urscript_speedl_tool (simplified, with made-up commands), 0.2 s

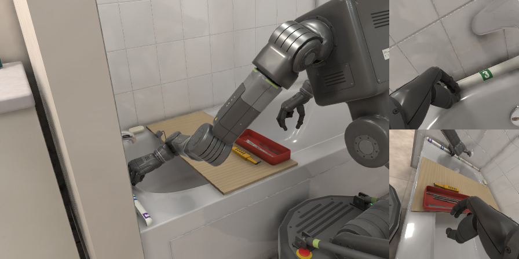R 345 546 1193, 0 100 0, -100 0 1, 34, tips 15 22 124, 23 71 125, 6 71 125, -10 40 66, -21 40 59. L -283 639 1006, -49 87 -3, 73 43 53, 3, tips 15 -35 124, 24 -50 125, 6 -56 125, -10 -40 66, -22 -39 60. Base. Camera 660, -3 41 91, 100 8 0

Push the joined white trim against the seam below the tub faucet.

right: speedl(in_tool([0.000, 0.000, 0.000, 0.00, 0.00, 0.00]), a=5)
right: rq_move(163)
right: set_thumb([0.000, 0.000, 0.000])
right: set_index([0.000, 0.000, 0.000])
right: set_middle([0.000, 0.000, 0.000])
right: set_ring([0.000, 0.000, 0.000])
right: set_little([0.000, 0.000, 0.000])
left: speedl(in_tool([-0.001, -0.081, 0.041, 0.00, 0.00, 0.00]), a=5)
left: rq_move(255)
left: set_thumb([0.002, -0.016, -0.003])
left: set_index([0.000, 0.000, 0.000])
left: set_middle([0.000, 0.016, -0.002])
left: set_ring([0.000, 0.000, 0.000])
left: set_little([0.000, 0.000, 0.000])
set_base([0.000, 0.000, 0.00])
